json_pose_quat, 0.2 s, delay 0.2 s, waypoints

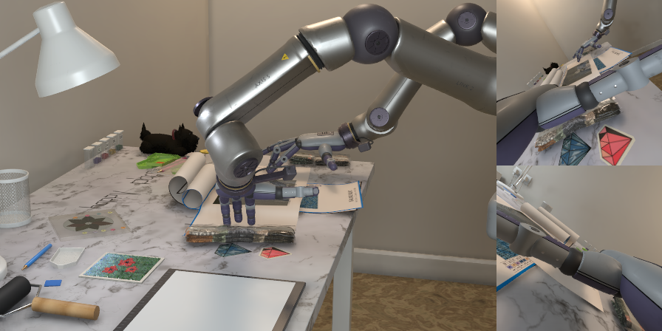R 640 167 725, 32 29 -90, 69 58 43, 100, tips 134 1 35, 29 117 136, 6 119 137, -21 151 116. L 371 590 761, 4 -17 -98, -78 60 -14, 106, tips 134 0 35, 28 -115 137, 5 -131 135, -18 -116 134. Camera -645 1591 1284, 69 -68 -26, -70 -71 0
{"right": {"position": [0.640, 0.167, 0.725], "rotation": [0.089, 0.409, 0.885, 0.204], "gripper": 0.100, "thumb": [0.134, 0.001, 0.035], "index": [0.029, 0.117, 0.136], "middle": [0.006, 0.119, 0.137], "ring": [-0.021, 0.151, 0.116]}, "left": {"position": [0.371, 0.590, 0.761], "rotation": [0.019, 0.436, -0.896, 0.086], "gripper": 0.106, "thumb": [0.134, 0.000, 0.035], "index": [0.028, -0.115, 0.137], "middle": [0.005, -0.131, 0.135], "ring": [-0.018, -0.116, 0.134]}}

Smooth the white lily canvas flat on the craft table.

{"right": {"position": [0.639, 0.166, 0.719], "rotation": [0.083, 0.410, 0.887, 0.194], "gripper": 0.098, "index": [0.028, 0.114, 0.137], "middle": [0.005, 0.115, 0.138]}, "left": {"position": [0.375, 0.587, 0.763], "rotation": [0.020, 0.425, -0.901, 0.086], "gripper": 0.105, "ring": [-0.017, -0.116, 0.134]}}
